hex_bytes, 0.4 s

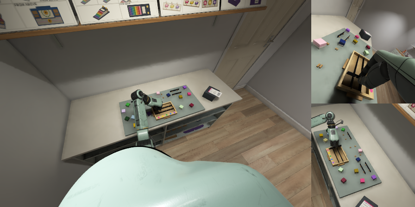R 15 748 521, 10 99 2, 98 -10 18, 0, tips 20 44 149, 23 60 150, 8 54 76, -14 52 67. Base. Camera 826, 0 79 61, 100 0 0

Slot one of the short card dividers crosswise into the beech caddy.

7E581F8827F87F8823FFF800800800800800800800800800800800800800800800
